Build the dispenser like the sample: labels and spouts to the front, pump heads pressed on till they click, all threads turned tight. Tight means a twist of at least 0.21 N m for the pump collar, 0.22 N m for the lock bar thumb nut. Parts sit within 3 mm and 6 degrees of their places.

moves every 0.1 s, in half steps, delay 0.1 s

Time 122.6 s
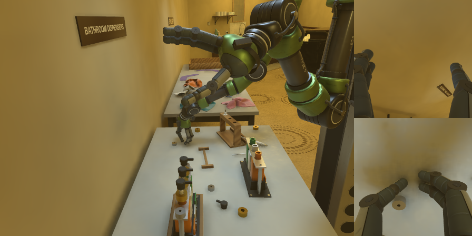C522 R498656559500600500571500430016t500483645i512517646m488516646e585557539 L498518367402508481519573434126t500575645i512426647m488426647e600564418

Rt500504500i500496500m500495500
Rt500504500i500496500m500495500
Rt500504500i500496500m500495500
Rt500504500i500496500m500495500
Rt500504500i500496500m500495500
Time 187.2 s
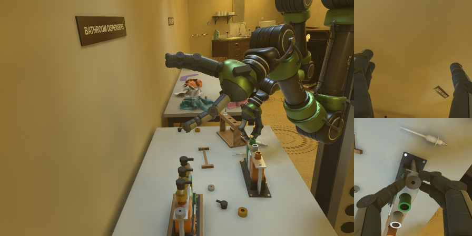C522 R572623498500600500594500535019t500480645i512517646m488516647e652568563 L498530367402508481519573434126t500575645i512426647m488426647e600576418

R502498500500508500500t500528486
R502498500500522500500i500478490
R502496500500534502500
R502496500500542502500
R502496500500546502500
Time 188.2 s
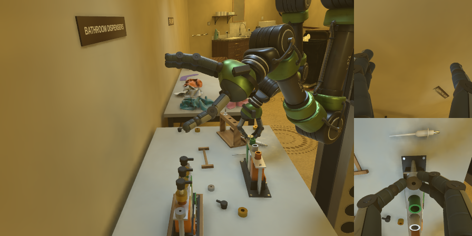C522 R572623499500600500600500496017t500482644i512515645m488517646e646569563 L498530367402508481519572434126t500575645i512426647m488426647e600576418

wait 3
Rt500525488i500482492m500478490
Rt500511496i500492497m500490497
Rt500499500i500501500m500501500
Rt500498500i500502500m500502500
Rt500497500i500502500m500502500
Rt500497500i500503500m500503500
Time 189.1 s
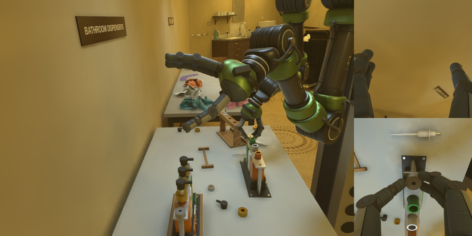C522 R572623499500600500600500502022t500479644i512518646m488519646e647569564 L498530367402508481519573434126t500575645i512426647m488426647e600576418

Rt500494501i500507500m500506500
Ri500508500m500506500
Rt500497501i500506501
hold
R502498500t500498500i500503500m500503500
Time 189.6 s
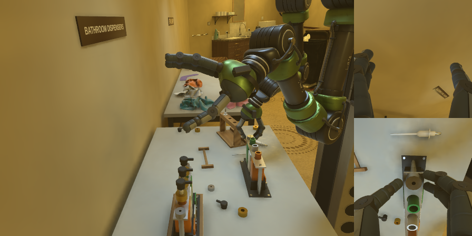C522 R572623499500600500600500502035t500473645i512526647m488525646e647569564 L498530367402508481519573434126t500575645i512426647m488426647e600576418

R502488500t500497500i500503500m500504500
R502472500m500503500
R502452502
R502436502
R502434502
R502440500
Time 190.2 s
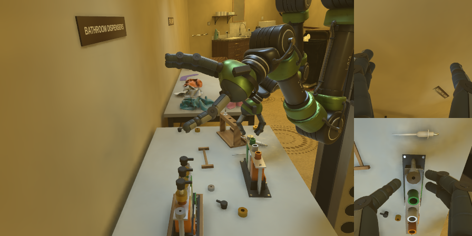C522 R572617499500600500600500502041t500471645i512528646m488529646e647569563 L498530367402508481519573434126t500575645i512426647m488426647e600576418

R502458500
hold
hold
hold
hold
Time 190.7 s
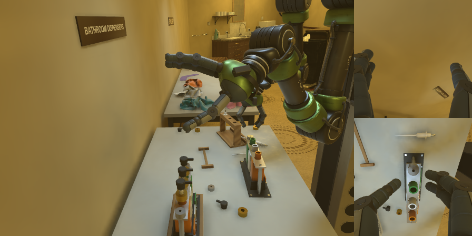C522 R572609498500600500600500502041t500471645i512529646m488529647e646570562 L498530367402508481519573434126t500575645i512426647m488426647e600576418

B499501500
B495507500
B487516500
R506498497 B478527500
B470536500
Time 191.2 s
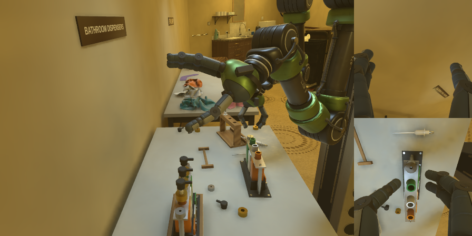C522 R574609495500600499600500502041t500471645i512529646m488529647e648570559 L500530364402508481519572433126t500575645i512426647m488426647e602576415

B464544499
B460548499
B459551500
B459550500
B461548499
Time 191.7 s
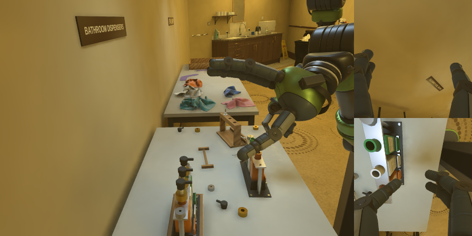C522 R593609468500600500600500502041t500471645i512529646m488529646e664570536 L519530336402508481519573434126t500575645i512426647m488426647e618576391

B464544499
B469538500
B476529500
B484519500
B493509500
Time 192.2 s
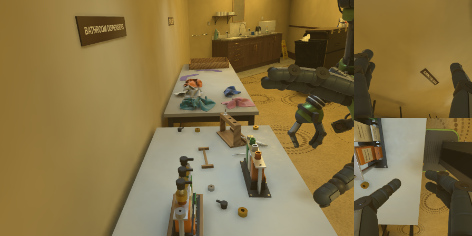C522 R608609446500600500600500502041t500471645i512529646m488529647e680570512 L533530315402508481519573434126t500575645i512426647m488426647e633576368

hold
hold
hold
hold
hold
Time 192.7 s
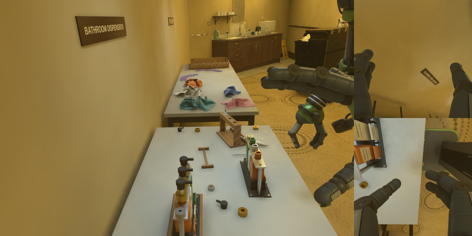C522 R607609447500600500600500502041t500471645i512529646m488529647e681570510 L532530316402508481519572434126t500575645i512426647m488426647e635576366

hold
hold
hold
hold
hold
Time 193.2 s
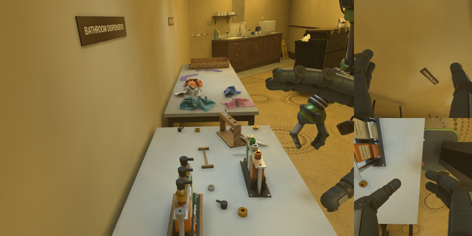C522 R608609446500600500600500502041t500471645i512529646m488529647e681570510 L533530314402508481519573434126t500575645i512426647m488426647e635576366

hold
hold
R482498501
R454500504500502500500
R416500508500504500500
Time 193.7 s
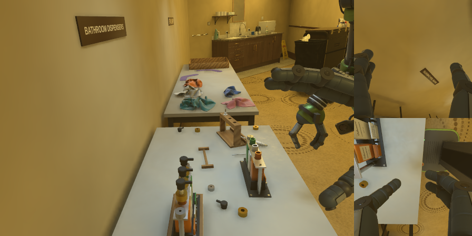C522 R606609446500600500600500502041t500471645i512529646m488529647e681570509 L533530314402508481519573434126t500575645i512426647m488426647e635576366

R387500512500506500500
R364500513500508500500
R350502513500510502500
R344502514500512502500
R345506516500514502500
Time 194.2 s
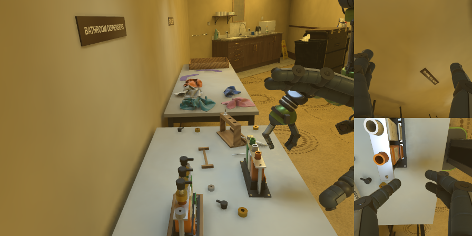C522 R581610448501600500600499497041t500471645i512529646m488529646e673575492 L533530314402508481519573434126t500575645i512426647m488426647e635576366

R347508515500514502500
R349512517500514502500
R351518515500514502500
R351528515500514502500
R357544514500514502500
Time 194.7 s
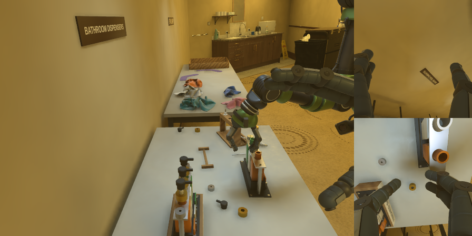C522 R549612452501600500599499487041t500471645i512529646m488529647e648577479 L533530314402508481519573434126t500575645i512426647m488426647e635576366

R366562513500514502500
R390584509500512502500
R416604508500512502500
R446620504
R470626502500508502500
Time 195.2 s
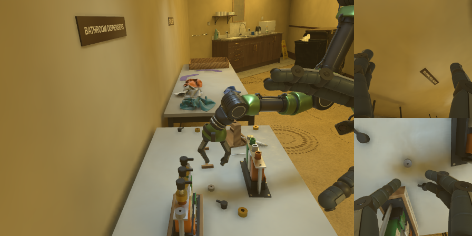C522 R525628455501600500598499478041t500470645i512529646m488529647e626571474 L533530314402508481519573434126t500575645i512426647m488426647e635576366

R488612502
R500588500
R504554499
hold
hold
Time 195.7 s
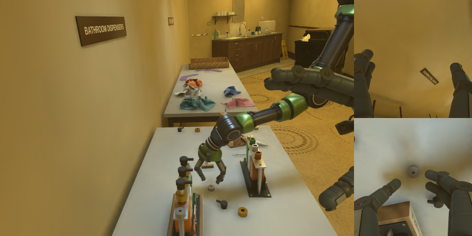C522 R522647455501600500597499475041t500470645i512529646m488529647e620569472 L533530314402508481519573434126t500575645i512426647m488426647e635576366

hold
hold
R503518504500502502500i500499500m500499500
R503536506t500505499i500496499m500496499
R503550506t500501500i500499500m500499500
R501548504t500505499i500496499m500496499
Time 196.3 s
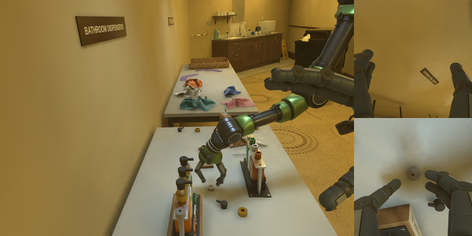C522 R522650455500600500597500475039t500471645i512527646m488528646e619568472 L533530314402508481519573434126t500575645i512426647m488426647e635576366

R502534502t500500501i500499501m500499501
Rt500503500i500497500m500497500
Rt500498501i500501501m500501501
Rt500503500i500497500m500497500
Rt500504500i500495500m500495500
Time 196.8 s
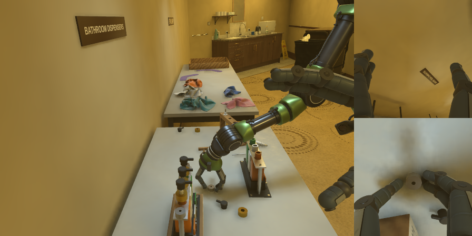C522 R522656455500600500597500474033t500474645i512525646m488525646e617567471 L533530314402508481519573434126t500575645i512426647m488426647e635576366

Rt500504500
Rt500504500i500495500m500495500
Rt500504500i500495500m500495500
Rt500504500i500495500m500495500
Rt500499500i500501500m500498500
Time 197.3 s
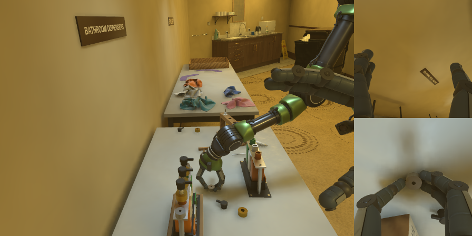C522 R522656455500600500597500474023t500479645i512519647m488519647e617567471 L533530314402508481519573434126t500575645i512426647m488426647e635576366

Rt500504499i500497499m500497499
Rt500510497i500493498m500494498
Rt500512496i500491497m500493497
Rt500508497i500494498m500494498
Rt500508497i500492498m500493498
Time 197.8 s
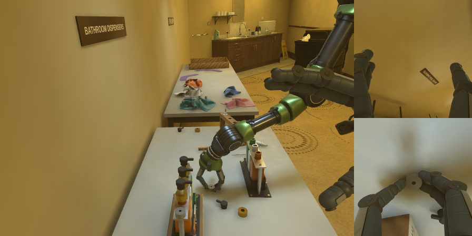C522 R522656455500600500597500474020t500481645i512518647m488517646e617567471 L533530314402508481519573434126t500575645i512426647m488426647e635576366

hold
hold
R502480502
R502458502
R504422501
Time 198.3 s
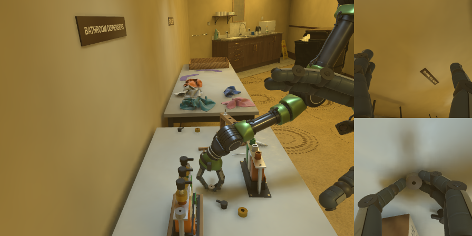C522 R522656455500600500597500474019t500481645i512518647m488517646e617567472 L533530314402508481519573434126t500575645i512426647m488426647e635576366

R508392501
R518368497500496500500t500509497i500491497m500492497
R530358496500492500500t500511496i500490496m500491497
R551362491500488500500t500512496i500489496m500490497
R573372486500486500500
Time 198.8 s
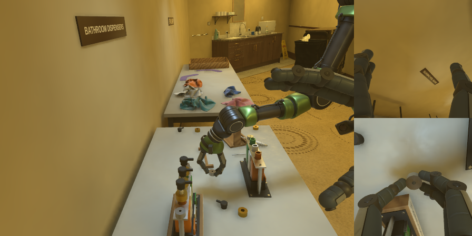C522 R524635455499600500597501476019t500481645i512518647m488517646e625571473 L533530314402508481519573434126t500575645i512426647m488426647e635576366

R598390480500486498500
R616406476500486498500
R632428473500486498500
R639444470500486498500
R634466473
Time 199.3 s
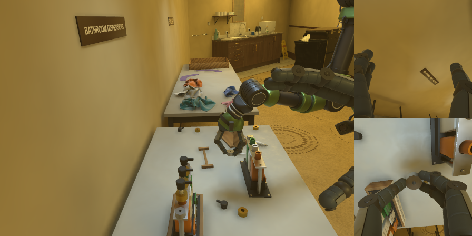C522 R543613450499600500599501485019t500481645i512517647m488517646e640575476 L533530314402508481519573434126t500575645i512426647m488426647e635576366

R620486475500494498500
R592514481
R567538487
R539552492
R520556497
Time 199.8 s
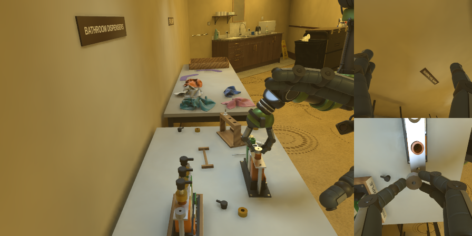C522 R565611445499600500599501490019t500481645i512517647m488517646e657577482 L533530314402508481519573434126t500575645i512426647m488426647e635576366

R508540499t500510497i500491497m500492497
Rt500508498i500492498m500494498
hold
hold
hold
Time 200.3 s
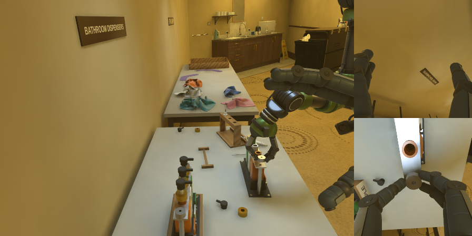C522 R567618444500600500599500490019t500481645i512517647m488517646e660577484 L533530314402508481519573434126t500575645i512426647m488426647e635576366

R502502502
R502506502
R501510504
R501512504502500500500
R500514502
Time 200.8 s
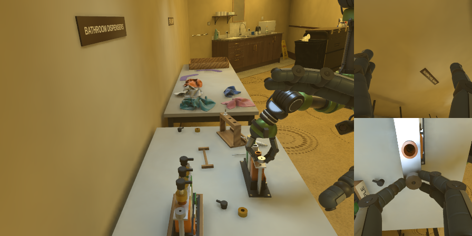C522 R567619445500600500599500490019t500481645i512517647m488517646e660577484 L533530314402508481519573434126t500575645i512426647m488426647e635576366

R500514502
R502514500
R502514502
R502512502
R502508502i500493497
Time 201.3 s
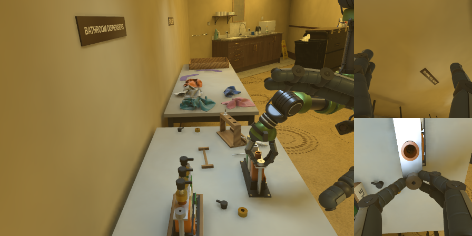C522 R567622445500600501599500490019t500481645i512517647m488517646e660577484 L533530314402508481519573434126t500575645i512426647m488426647e635576366

R502498502t500510497i500492497m500493498
Rt500511496
hold
Rm500492497
hold
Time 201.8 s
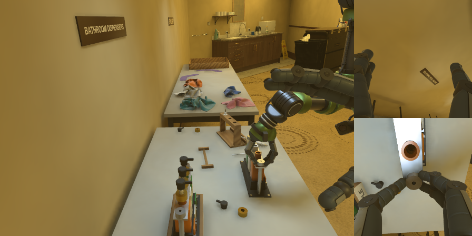C522 R567622445500600501599500490019t500481645i512517646m488517647e660577484 L533530314402508481519573434126t500575645i512426647m488426647e635576366

hold
R502500502500526500500t500508498i500493498m500494498
R503500504500554500500t500503499i500498499m500498499
R503500504500576500500t500501500i500500501m500499500
R503500504500584500500t500501500i500499500m500499500
R502500502500586500500i500499500m500499500
